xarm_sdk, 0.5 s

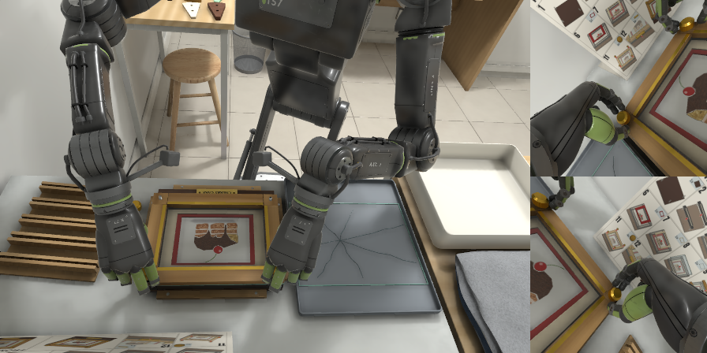R 620 -50 857, -1 0 -100, 68 73 0, 29, tips 15 25 124, 23 69 125, 7 69 125, -10 41 66, -21 39 59. L 518 161 858, 0 0 -100, -100 0 0, 28, tips 15 -26 125, 23 -68 126, 6 -69 125, -10 -40 66, -22 -39 59. Base. Camera 828 210 1452, -64 -20 -75, -39 92 9
right.set_servo_cartesian([620.2, -50.0, 856.8, -179.9, -0.4, 137.2])
right.set_gripper_position(259)
right.move_thumb(15.2, 24.5, 124.2)
right.move_index(23.4, 69.1, 125.3)
right.move_middle(6.5, 68.5, 125.3)
right.move_ring(-9.8, 40.5, 65.6)
right.move_little(-21.4, 39.0, 59.2)
left.set_servo_cartesian([518.5, 161.1, 857.8, -179.7, -0.2, -90.1])
left.set_gripper_position(248)
left.move_thumb(15.2, -25.5, 124.6)
left.move_index(23.4, -68.4, 125.6)
left.move_middle(6.0, -68.6, 125.0)
left.move_ring(-9.6, -39.9, 65.7)
left.move_little(-21.7, -39.2, 59.1)
base.move(0.0, 0.0, 0.0)

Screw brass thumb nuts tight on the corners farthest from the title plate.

right.set_servo_cartesian([620.6, -49.5, 856.7, -180.3, -0.1, 163.0])
right.set_gripper_position(44)
right.move_thumb(15.4, 34.2, 122.8)
right.move_index(23.4, 62.1, 125.4)
right.move_middle(6.5, 61.9, 124.0)
right.move_ring(-9.9, 40.1, 65.0)
right.move_little(-21.3, 39.2, 59.1)
left.set_servo_cartesian([517.8, 159.5, 856.8, -179.7, -0.3, -65.2])
left.set_gripper_position(30)
left.move_thumb(16.3, -38.8, 121.8)
left.move_index(23.2, -59.1, 124.4)
left.move_middle(6.0, -60.7, 123.8)
left.move_ring(-9.6, -39.9, 64.1)
left.move_little(-21.5, -39.4, 58.4)
base.move(0.1, 0.0, 0.0)
